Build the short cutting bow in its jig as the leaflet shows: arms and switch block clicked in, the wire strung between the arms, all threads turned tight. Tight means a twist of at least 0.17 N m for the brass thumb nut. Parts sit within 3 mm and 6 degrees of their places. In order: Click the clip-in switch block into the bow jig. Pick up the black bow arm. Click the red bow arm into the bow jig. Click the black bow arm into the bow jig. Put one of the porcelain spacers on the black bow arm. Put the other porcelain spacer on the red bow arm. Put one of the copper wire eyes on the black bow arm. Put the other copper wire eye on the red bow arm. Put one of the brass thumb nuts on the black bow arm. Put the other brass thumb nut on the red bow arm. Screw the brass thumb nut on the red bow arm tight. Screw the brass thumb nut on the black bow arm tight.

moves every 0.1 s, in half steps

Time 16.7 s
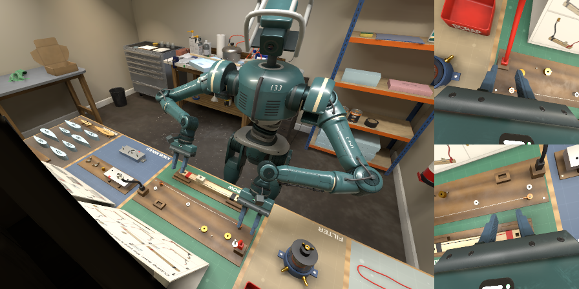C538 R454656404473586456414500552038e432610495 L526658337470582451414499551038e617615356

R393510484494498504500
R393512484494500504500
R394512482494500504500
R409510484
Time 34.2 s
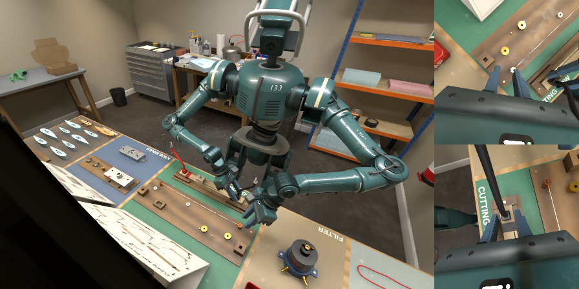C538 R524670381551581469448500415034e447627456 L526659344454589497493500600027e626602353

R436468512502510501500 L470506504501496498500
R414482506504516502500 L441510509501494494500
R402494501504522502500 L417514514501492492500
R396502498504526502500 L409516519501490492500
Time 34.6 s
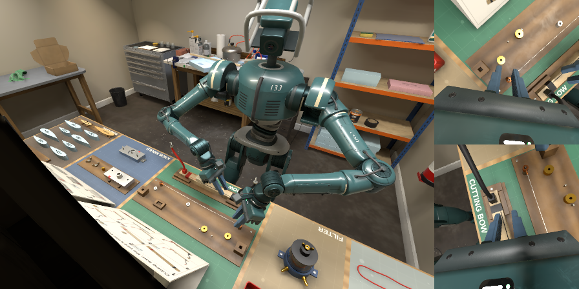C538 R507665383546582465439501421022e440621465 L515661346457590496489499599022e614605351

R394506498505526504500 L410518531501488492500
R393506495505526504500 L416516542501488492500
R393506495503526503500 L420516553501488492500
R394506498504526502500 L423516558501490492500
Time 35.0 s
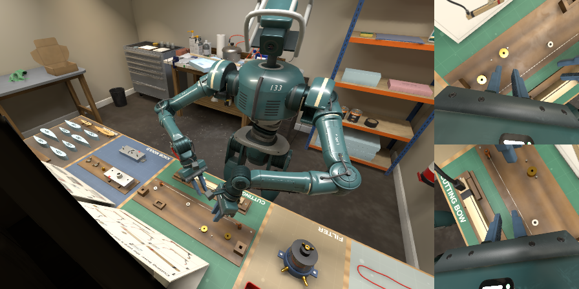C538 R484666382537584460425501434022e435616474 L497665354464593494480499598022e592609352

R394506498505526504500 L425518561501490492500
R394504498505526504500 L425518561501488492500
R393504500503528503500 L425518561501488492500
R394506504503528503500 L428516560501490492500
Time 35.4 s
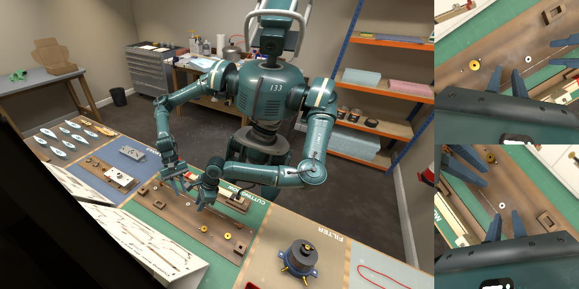C538 R461667382527586456413502450022e433612480 L481668367470595492472499596022e571611359

R399508522505528504500 L438514552501492492500
R406506540506530502500 L452510540501492494500
R414506558506530502500 L475506522
R423506567505528504500 L492502508
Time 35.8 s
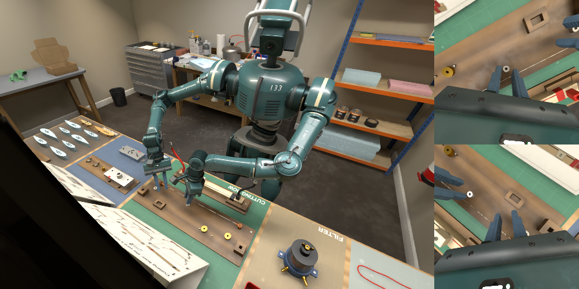C538 R441669390515588455405501470022e431608489 L470671376475597491467500594022e558611367

R435504559503524503500
R452504545504520502500
R474502526502512501500
hold
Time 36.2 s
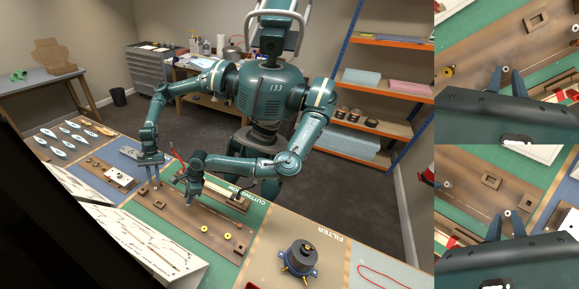C538 R430669400507589455401500484022e431603498 L470671376475596491467500594022e558611367

hold
hold
hold
R501518494 L494522498
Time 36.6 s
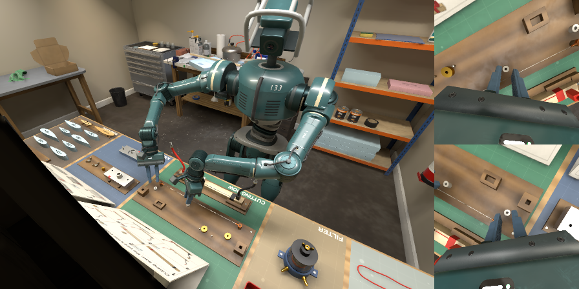C538 R430670400507589455401500485022e431603498 L470671376475596491467500594022e558611367

R502536486 L491542496
R502540486e501516477 L490542498
R503532488 L492528499500500500478
R502522490 L496514500
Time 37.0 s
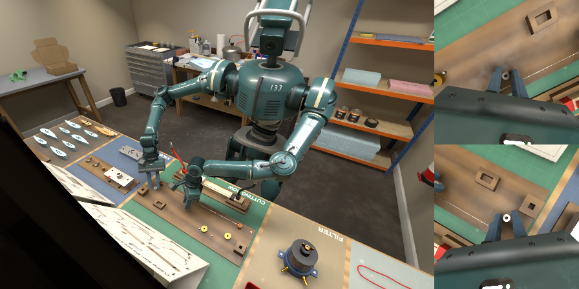C538 R430677397507589455401500484022e431606494 L469678376475596492467500594020e556614370

R503518493
hold
hold
R500500500
R500500500500500500478
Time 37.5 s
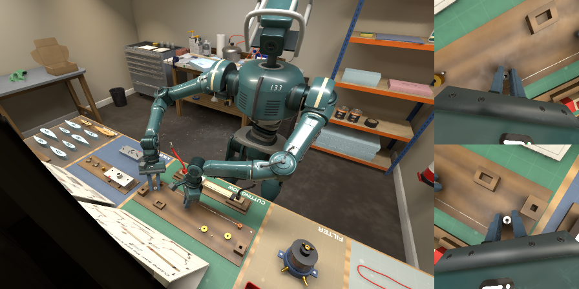C538 R431679396507589455401500484022e431608493 L468679376475596491467500594014e556614371

hold
hold
hold
hold
hold
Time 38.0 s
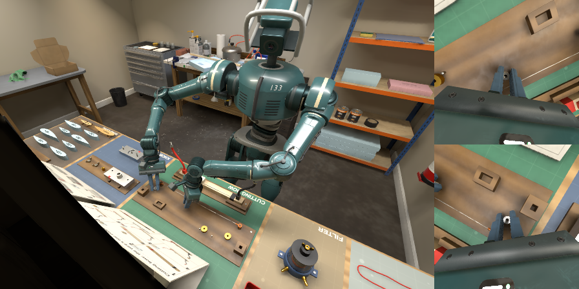C538 R431679396507589455401500484015e431608493 L468679376475596491467500594014e556614371

R500480500 L500480500
R500458500500498500500 L503456499500502500500
R500432504500494500500 L519430497500506500500
R505416509500486500500 L537418496500510500500
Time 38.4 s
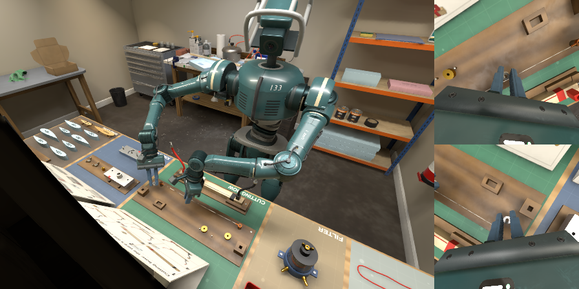C538 R431668396508589455402500481015e430605495 L471668375475596492470500595014e558611367

R507404514500478500500 L556414496500516500500
R507400518502472501500 L569418497500520500500
R508400523502468501500 L576420496501520498500
R510400522500466500500 L576420496501520498500
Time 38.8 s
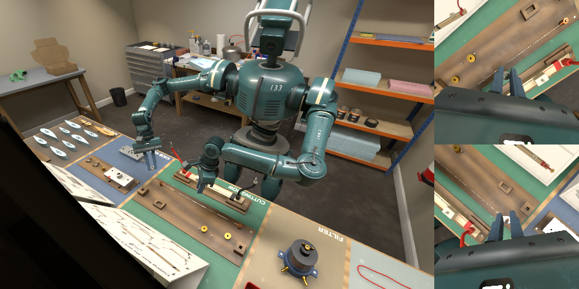C538 R433647401517589458408499461015e429597499 L485651375473596495483500598014e570604357

R510400522501466498500 L576422496501522498500
R510404526501466498500 L576422496501522498500
R520424544501466498500 L574422495500522500500
R533448564502468501500 L575422498500522500500
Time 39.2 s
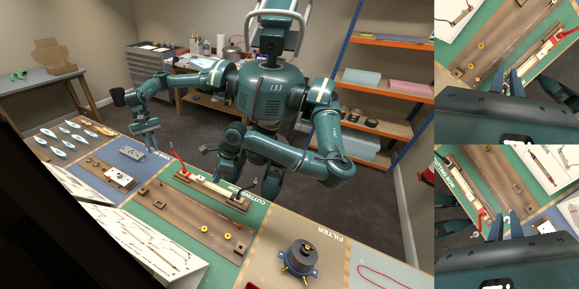C538 R436628408527589464421500439015e429591502 L501634374473596500498500600014e584596350

R544478580502470501500 L575420498499522497500
R548502586501474498500 L578424497499522497500
R544512576501478498500 L585446495501524498500
R535510561501484498500 L594472495501526498500
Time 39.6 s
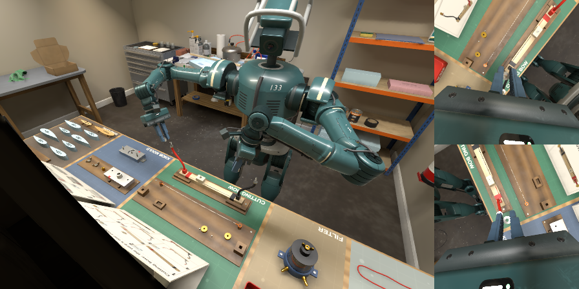C538 R444628424533589469432499427015e433582516 L516621373473596503513500599014e599590347

R521506533501492498500 L596508494500528500500
L591538496500528500500
L578548497501524498500
L561538496501518498500
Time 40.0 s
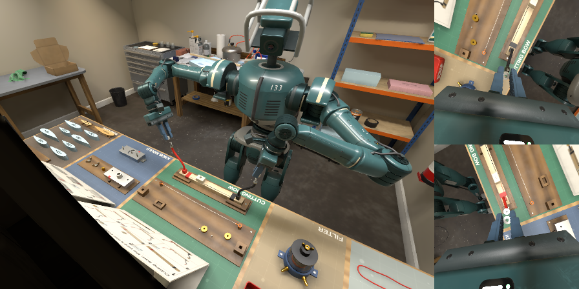C538 R447628428534589470434500424015e435579520 L535626372474596508532501595014e619593349

L534520497
L513508501
hold
hold
L498500499
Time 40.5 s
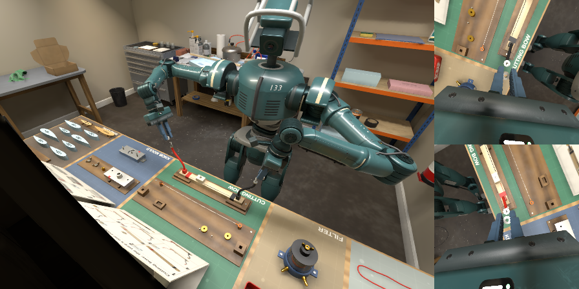C538 R447628428534589470434500425015e435579519 L540629372475596509535501594014e625594351

R505500498 L496500500
R506502496 L490500502
R507502494 L489502504
R509502495 L489502504
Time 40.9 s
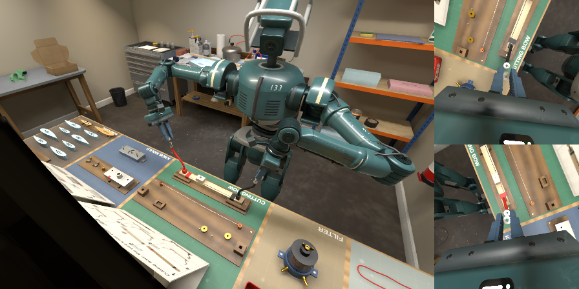C538 R448629427534589470434500425015e434580519 L538629372475596509535500594014e623594350

R509502493 L489502504
R509502493 L489502504
R509502495 L489502504
R509502495 L489502504
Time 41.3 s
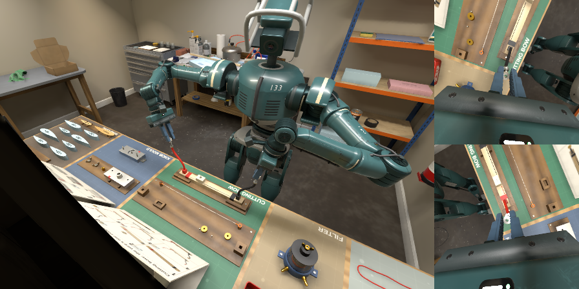C538 R450629426534589470434500425015e434581518 L536630373475596509535500594014e620595350

R506504496 L492504503
R503508497 L495508502
R500512500 L497510501
R500512500 L500512500
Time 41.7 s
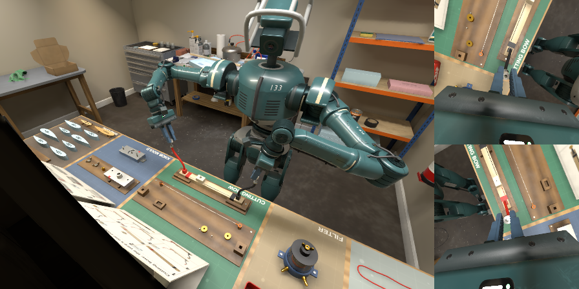C538 R451631425534589470434500425015e434581517 L535631374475596509535500594014e619595350

R500512500 L500512500
R500512500 L500512500
R500512500 L500510500e504498500
R500512500 L500510500
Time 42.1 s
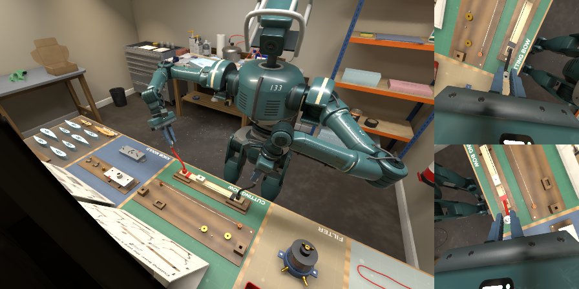C538 R451633425534589470434500425015e434582517 L535633374475596509535500594014e619596350

R500512500 L500510500
R500510500 L500512500
R500510500 L500512500
R500510500 L500512500
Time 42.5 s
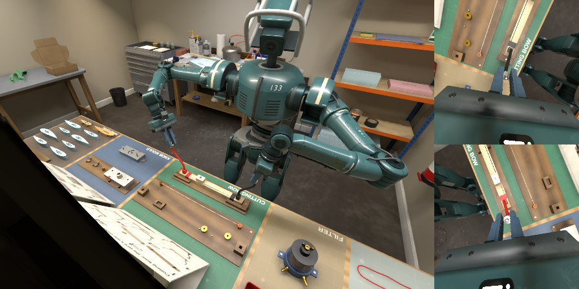C538 R451636425534589470434500425015e434582517 L534636374475596509535501594014e620597350

R500508500
hold
hold
R500500500 L500500500
hold
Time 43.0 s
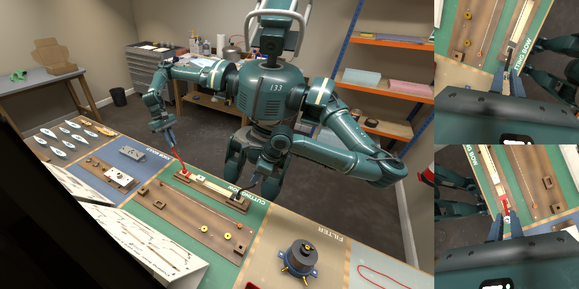C538 R451636425534589470434500425015e434582517 L535636374475596509535501594014e620597350

hold
hold
R500500500500500500512 L498500499500500500513
hold
L500500500
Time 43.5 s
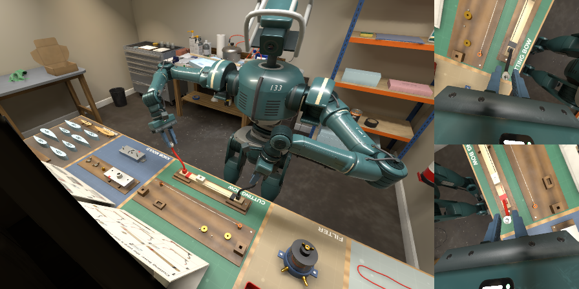C538 R451636425534589470434500425027e434582517 L534636374475596509535501594027e620597350

hold
R495492502 L503490499
R483468508 L508468492
R471452501 L505450478501500503500
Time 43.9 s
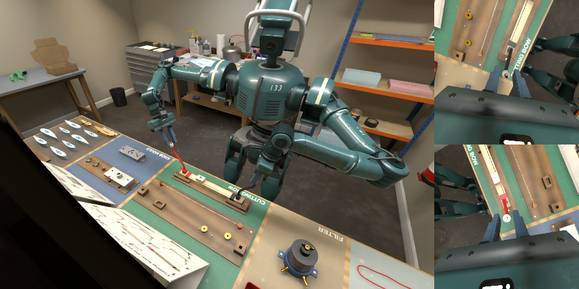C538 R449633426534589470434500425027e434581518 L535633373475596509535501594027e620596350

R460452472500504500500 L488450453502496505500
R451466442500506500500 L467464429502492505500
R445486420500508500500 L454486415503492508500
R451514422500510500500 L455516422504490511500
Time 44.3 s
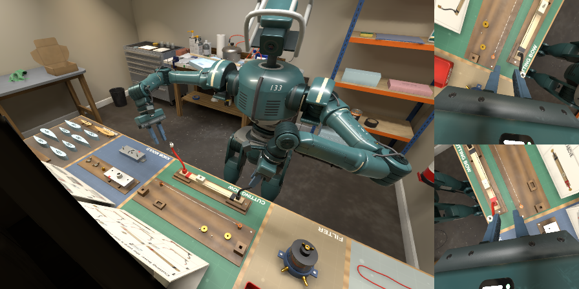C538 R439626415534589469431500427027e430588507 L530626360470595509531500595027e619593349

R468556447500512500500 L472558449503488512500
R484588471497512501500 L488590473502488512500
R492604488497510501500 L497604488502488512500
R494608493497512501500 L497606492503488512500
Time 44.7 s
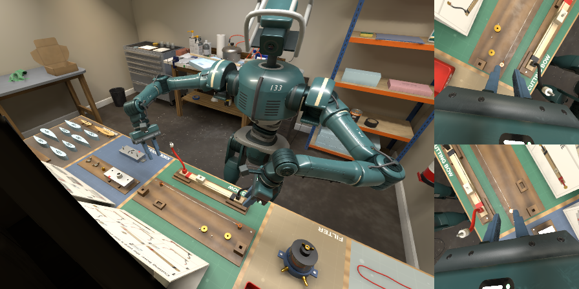C538 R435639408532589466426500432027e429595501 L526639352463593509524500597027e621601352

R496608494500512500500 L499606493503488512500
R498600495500510500500 L499600493502488512500
R498582495498508499500 L500582496500492509500
R496558498497506501500 L499558497501494507500
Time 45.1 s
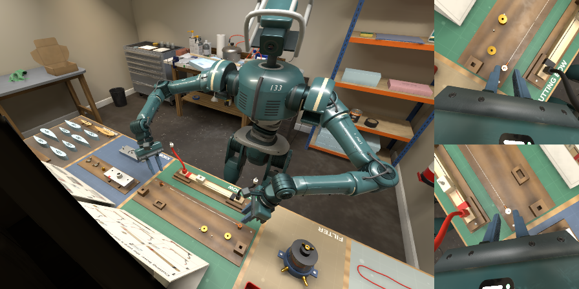C538 R434663406529588463421501439027e431601500 L526663350455589507515500599027e625610356

R498530499 L498528499e505506504
L500508500
hold
hold
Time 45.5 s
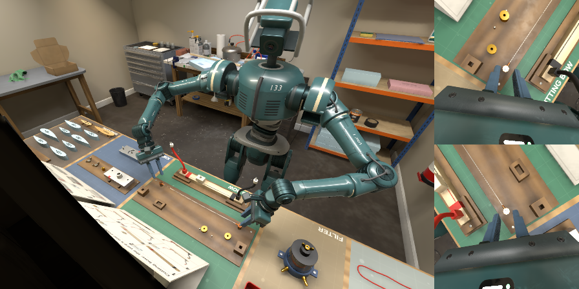C538 R434667406528588462420499440027e431603500 L526666350453588507514500599027e626611357

R507516494 L495518502
R512532488e501514483 L488536503
R513536486e501514483 L486540503
R510528487 L489530500
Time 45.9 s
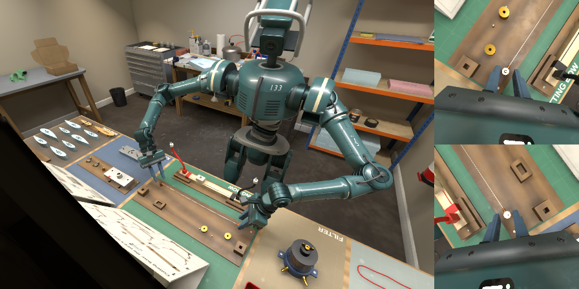C538 R436671404528588462420500440027e431605497 L524671351453588507514500599027e623613357

R508522491 L490522502
R507518494 L492516503
R503510497 L496510500
hold
